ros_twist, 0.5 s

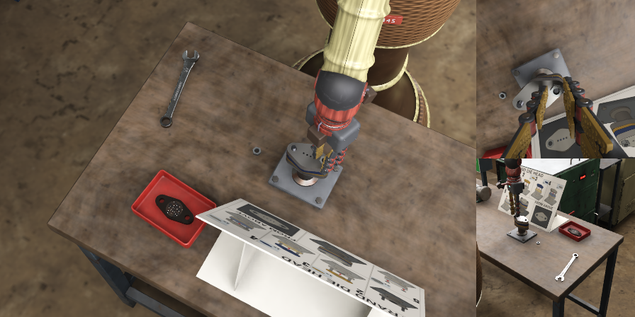R 561 -108 135, 0 0 -100, 67 74 0, 24. Camera 1139 -167 1356, -41 -8 -91, -15 99 -2

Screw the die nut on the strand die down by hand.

twist: {linear: {x: -0.001, y: 0.000, z: 0.002}, angular: {x: 0.00, y: 0.00, z: 2.10}}
gripper: {position: 0.024}
